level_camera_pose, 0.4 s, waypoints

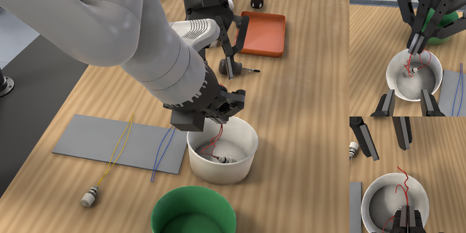R 65 427 485, 42 80 43, 89 -29 -35, 1. L 71 412 587, 17 72 -67, -99 15 -9, 32. Camera 565, 0 67 75, 100 0 0
R516607371542580543589471465001 L518603397517572433401515491032

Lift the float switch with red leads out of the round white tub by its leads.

R516607371542580543589471465000
